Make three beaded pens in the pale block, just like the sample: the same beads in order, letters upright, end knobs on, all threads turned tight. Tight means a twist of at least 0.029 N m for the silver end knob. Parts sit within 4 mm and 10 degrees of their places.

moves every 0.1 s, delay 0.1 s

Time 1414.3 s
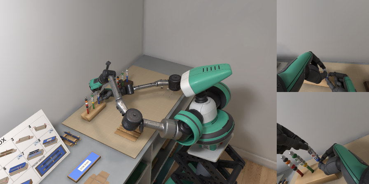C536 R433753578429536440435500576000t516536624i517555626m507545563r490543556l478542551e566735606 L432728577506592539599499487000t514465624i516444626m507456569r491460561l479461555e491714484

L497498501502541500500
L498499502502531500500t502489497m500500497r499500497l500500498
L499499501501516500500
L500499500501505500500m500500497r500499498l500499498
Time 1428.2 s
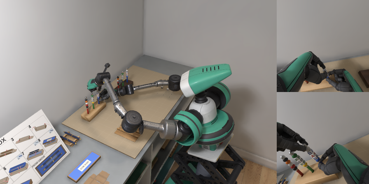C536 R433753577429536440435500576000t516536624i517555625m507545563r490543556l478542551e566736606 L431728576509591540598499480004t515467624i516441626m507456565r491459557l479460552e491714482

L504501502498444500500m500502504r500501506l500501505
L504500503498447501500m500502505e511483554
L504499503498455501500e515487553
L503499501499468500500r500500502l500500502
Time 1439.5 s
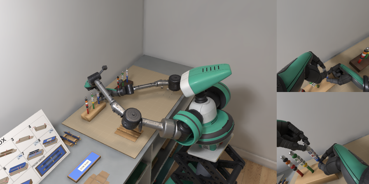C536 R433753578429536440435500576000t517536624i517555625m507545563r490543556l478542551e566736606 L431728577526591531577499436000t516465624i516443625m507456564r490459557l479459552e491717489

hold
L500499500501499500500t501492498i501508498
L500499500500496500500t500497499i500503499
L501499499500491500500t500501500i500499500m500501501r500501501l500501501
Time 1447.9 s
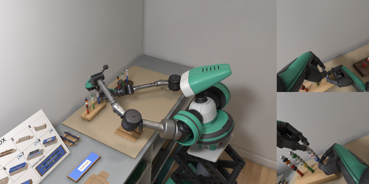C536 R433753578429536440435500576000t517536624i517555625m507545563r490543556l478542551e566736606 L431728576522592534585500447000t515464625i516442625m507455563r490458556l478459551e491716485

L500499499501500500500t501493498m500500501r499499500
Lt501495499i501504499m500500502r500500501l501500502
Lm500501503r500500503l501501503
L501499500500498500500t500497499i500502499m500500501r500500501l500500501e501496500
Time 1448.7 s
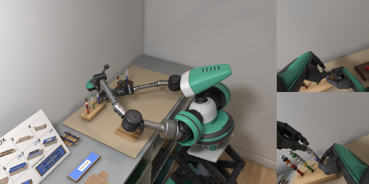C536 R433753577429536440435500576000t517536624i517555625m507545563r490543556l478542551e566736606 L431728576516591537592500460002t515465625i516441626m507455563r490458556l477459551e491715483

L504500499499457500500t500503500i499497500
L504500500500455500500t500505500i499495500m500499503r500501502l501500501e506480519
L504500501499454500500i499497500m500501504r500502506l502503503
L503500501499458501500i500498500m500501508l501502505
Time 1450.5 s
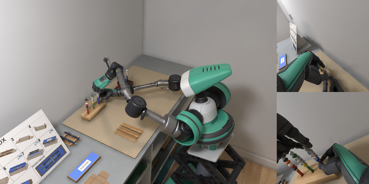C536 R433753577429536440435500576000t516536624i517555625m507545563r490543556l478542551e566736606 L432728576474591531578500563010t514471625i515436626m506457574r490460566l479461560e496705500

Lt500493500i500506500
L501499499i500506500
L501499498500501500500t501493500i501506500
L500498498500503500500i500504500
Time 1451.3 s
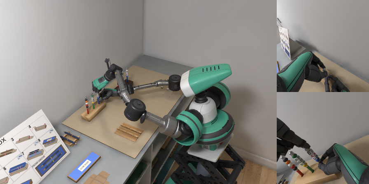C536 R433753577429536440435500576000t516536624i517555625m507545563r490543556l478542551e566736606 L432728576483592536591500542000t515464625i516443626m506456573r490460564l479461559e495705494

L498497499501536500500m500500497r500500497l501500497
L498498499501530501500m500500497r500500497
L499498500501518501500m500500497r500500497l500500498e499503490
Lt501493498m500500497r500500497l500500498
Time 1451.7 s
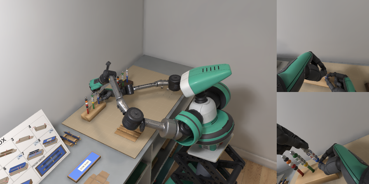C536 R433753577429536439435499576000t516536624i517555625m507545563r490543556l478542551e566736606 L431728576501591540600500496000t516459624i517450624m507456569r490460561l480461555e493711483

Lm500500497l500500498
Lt500494498i500504499m500500497r500499497l500499498
hold
Lt499499499i500500499m500500501r500500501l500500501
L500499499499500499500t499506500i499492500m500502504l500501504
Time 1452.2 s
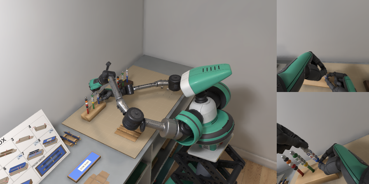C536 R433753577429536439435500576000t516536624i517555625m507545563r490543556l478542551e566736606 L431728576502591541600501493000t516458624i517450625m507456565r490460558l479460553e493710482

Lt499512501i498487501m500500507r500500505l500501503
L499500499500500500500t499512501i498487502r500500505l500500506
Lt499510500i499490501m500499504l500499503
Lt500504500i500496500l500499503
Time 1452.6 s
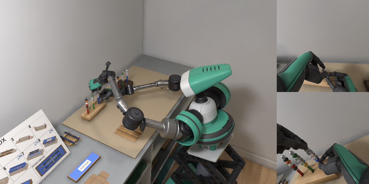C536 R433753577429536440435500576000t516536624i517555625m507545563r490543556l478542551e566736606 L431728576503592540600500493005t515468624i515439625m507457571r491460562l478461556e493710482

L501499500t500501500i500499500m500500502r500500502l500500501
Lt500499500
hold
Ri502485494 Li500501500r499500501
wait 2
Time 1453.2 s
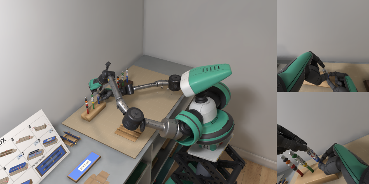C536 R433753577429536440435500576000t516536624i517555625m507545563r490543556l478542551e566736606 L431728576503591540600500493010t515471624i515436626m507457574r490460566l478461560e493710482

hold
hold
Rt503518493
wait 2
L501499499500497500500
L501499499500492500500
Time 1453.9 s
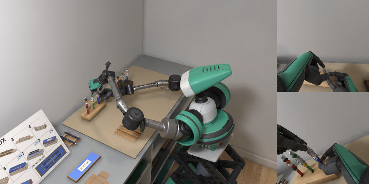C536 R433753577429536440435500576000t516537624i517556625m507545563r490543556l478542551e566736606 L431728576503591540600500493010t515471624i515436626m507457574r490460566l478461560e493710482

L502499500500481500500
L503500500500469500500
L504500501499462500500
L503500501499459500500e508486540
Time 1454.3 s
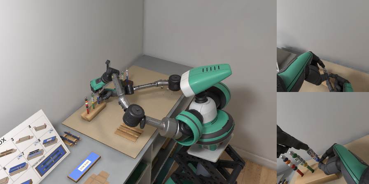C536 R433753577429536440435500576000t516537624i517556625m507545563r490543556l478542551e566736606 L431728575489591540596499528010t515471624i515436626m507457574r490460566l478461560e494708486

L502500502499463501500
L502499501499471501500
L502500500499484500500
L501500500500495500500
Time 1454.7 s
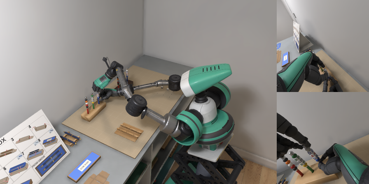C536 R433753578429536440435500576000t516537624i517556625m507545563r490543556l478542551e566736606 L432728576472591530572500570010t515471624i515436626m507457574r490460566l478461560e497704502

hold
hold
L500500501
L500500502
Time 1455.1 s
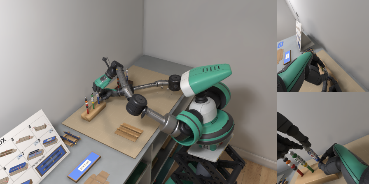C536 R433753577429536440435500576000t516537624i517556625m507545563r490543556l478542551e566736606 L432728576471591529571500571010t515471624i515436626m507457574r490460566l478461560e497704503

hold
hold
hold
hold
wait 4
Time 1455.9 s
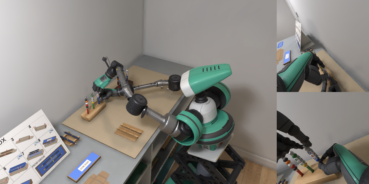C536 R433753577429536440435500576000t516537624i517556625m507545563r490543556l478542551e566736606 L432728576471591529571500571010t515471624i515436626m507457574r490460566l478461560e497704504

L500500499t500496500i500505500
hold
L500499499499501500500t500496500i500506500
L500499499499504500500t500496500i501506500
L500499499500512500500t500496500i501506500
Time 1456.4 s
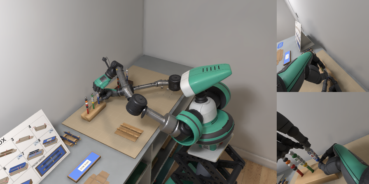C536 R433753577429536440435500576000t516537624i517556625m507545563r490543556l478542551e566736606 L432728576472591529572500570003t515467624i516441626m507457574r490460566l478461560e497704504

L499499498501521500500t500499500i501503499
L498499498501531500500t500495498i501506497m500500499r500499499l501500499e493505463
L498499498500538499500t500491497i501509496m500500497r500500497l501500497
L498499499500537500500i501508497
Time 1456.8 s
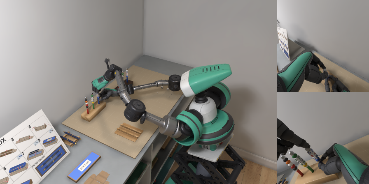C536 R433753577429536440435500576000t517537624i517556625m507545563r490543556l478542551e566736606 L431728576484592537592500539002t515467624i516444625m507456573r490460565l479461559e495705493

L498498500501530500500m500500497r500500497
L499499500501518500500m500500497r500500497l501499497
Lm500500497
Lt500493498i501507498m500500497r500500497
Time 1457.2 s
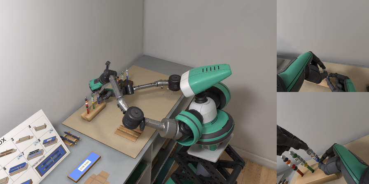C536 R433753577429536440435499576000t517536624i517555625m507545563r490543556l478542551e566736606 L431728576498592540600500504001t516466624i516444625m507456570r490460562l479461556e493710484

L501499500t500496499i501504499m500500497r500499498l500500498
L500499500500502500500l500499499
L499499500500514500500t499496499m500500499r500498500e500502494
L498499500500528500500m500500501l500500501
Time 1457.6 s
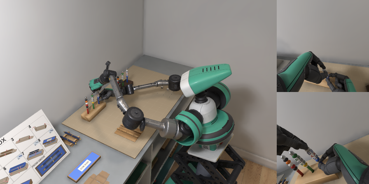C536 R433753577429536440435500576000t517536624i517555625m507545563r490543556l478542551e566736606 L431728576500592540600500499001t516466624i516443625m507456566r490459559l479459553e493710483

L498499499501534500500
L497499499501532500500
L498499500501520500500t500494498i500505498
L500499501m500500499r500500499l500500499
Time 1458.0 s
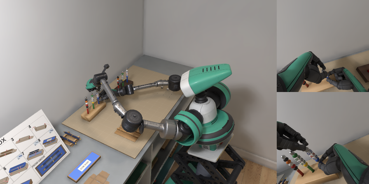C536 R433753577429536440435500576000t517536624i517556625m507545563r490543556l478542551e566736606 L431728576518591536590500456000t515465624i517445625m507456567r490458560l478460554e491714483

Li500504499m500500498
L500499499500500500500t500497499i500502500m500500499
L500499499l501500500
Lt500498499m500500501r500500501
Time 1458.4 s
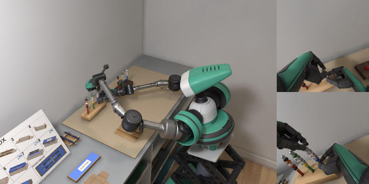C536 R433753577429536439435500576000t517536624i517556625m507545563r490543556l478542551e566736606 L431728576519591536588500453000t515464624i516445625m507456566r490458559l478460554e491715483

Rt501517494 Lt500499500i500501500r500500501l500500501
Lt500501500i500500499m500500499r500500499l499500500
L500499500500496500500t500501500i500499499m500500499r500500499
L501499500500490500500t500502500i500498500
L503500499499476500500t500502500i500497500e504488494
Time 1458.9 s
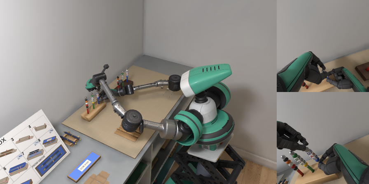C536 R433753577429536439435500576000t516536624i517555625m507545563r490543556l478542551e566736606 L431728576518591537590500457002t515466624i516444625m507456566r490458559l478460554e491715483

L504501499499460500500t500504500i499495500
L505500500499450500500t500503500
L505500502499447500500t500501500
L504500502499453501500i500497500m500500502r500501503l501500502e508483538
